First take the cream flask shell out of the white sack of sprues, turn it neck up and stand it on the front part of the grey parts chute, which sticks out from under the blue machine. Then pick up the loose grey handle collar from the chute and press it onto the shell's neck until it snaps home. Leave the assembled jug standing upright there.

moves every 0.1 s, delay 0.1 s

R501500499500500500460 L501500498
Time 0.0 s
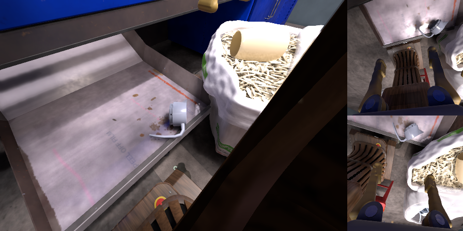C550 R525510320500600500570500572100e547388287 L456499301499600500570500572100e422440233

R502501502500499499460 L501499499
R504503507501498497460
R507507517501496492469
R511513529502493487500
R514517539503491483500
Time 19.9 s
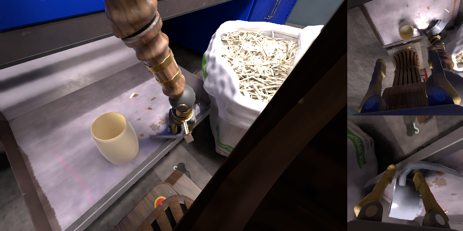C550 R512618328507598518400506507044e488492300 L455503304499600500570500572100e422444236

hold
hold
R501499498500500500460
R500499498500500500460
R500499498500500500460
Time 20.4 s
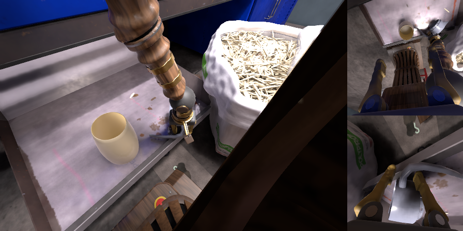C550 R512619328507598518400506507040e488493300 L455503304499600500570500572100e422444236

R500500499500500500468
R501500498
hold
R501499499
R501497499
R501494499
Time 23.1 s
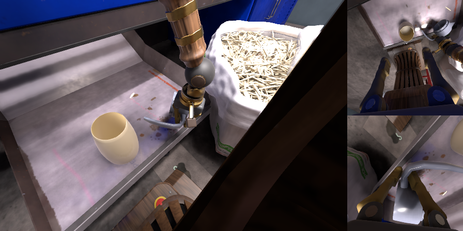C550 R510601325484599504407484532015e497474318 L455508304499600501573501569078e421446237

R494488493487515515500e560494543 L502510500
R493486494486515515500e562495539 L501510499501503500500
R493485494486515514500e565495535 L501510499501503501500
R492484494485515514500e564497529 L501511499
R491482494484514513500 L501511499500503501500
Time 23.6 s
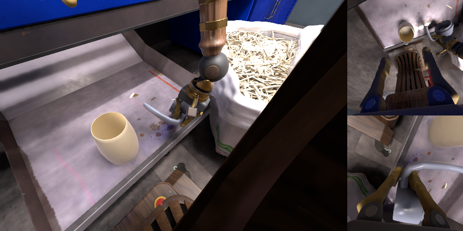C550 R508596323464593492421474555015e519470334 L456513305498600501575501566078e421448237

R491481494484514513500 L502511499
R490480495483514512500 L502510499500503501500
R490479495483514512500 L502510499501503500500
R489477496482514511500 L502510499501503500500
R489476496482514510500 L501511499501503500500
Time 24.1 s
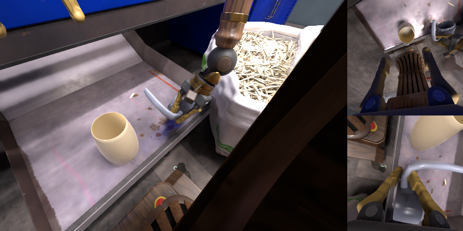C550 R504585318446582481438477575015e543465339 L456514302498600502577501563078e422446235

R488475497481513510500 L501511499500503501500
R488475497480513509500 L501511499500503501500
R487474497480513508500 L502510499500503501500
R486473498480513507500 L502510499501503500500
R485473499479513507500 L502510499501503500500
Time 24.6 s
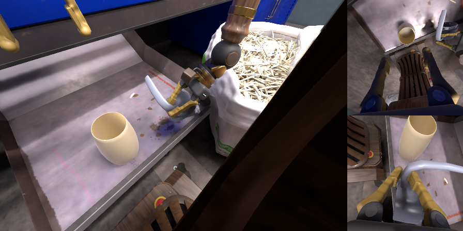C550 R498575318432568472456492589015e551464340 L456518302497600502580501560078e422449235

R484473499479512506500 L501511499501503501500
R484473500479512506500 L501511499500503501500
R484474500480512505500 L502510498500503501500
R489481500485509503500
L501503499
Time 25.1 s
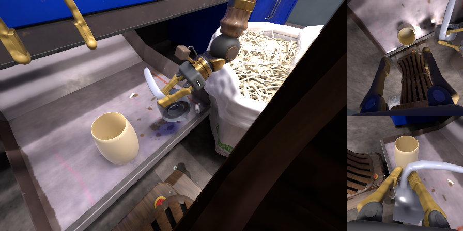C550 R492565318422554467471516594015e550461340 L457523302496600502582502557078e422451236

R498495499497502501500
hold
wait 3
L501499498
L502498498
hold
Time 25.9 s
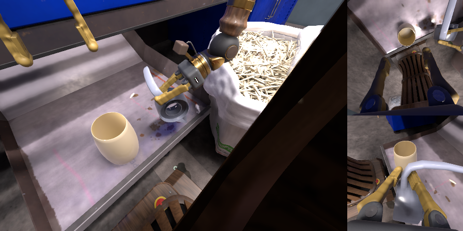C550 R491563318421551467474520594015e550461340 L457523302496600503583502556078e422451236

hold
L501499498
hold
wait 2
R495491500494504501500 L501503499500501500500
R489484501487508502500 L501506499501502500500
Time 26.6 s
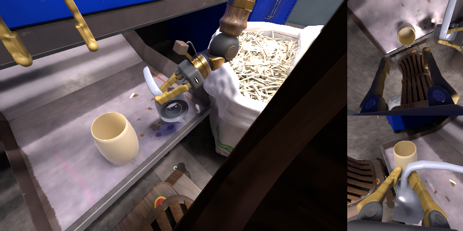C550 R491563318421551467474521594015e550461340 L457523302496600503583502556078e422451236

R484478501481511503500 L502509499501503500500
R482477501479512504500 L502510499501504500500
R482478502479512504500 L502511499
R482479502479512504500 L502511499500503501500
R482481502478512504500 L501511499500503501500
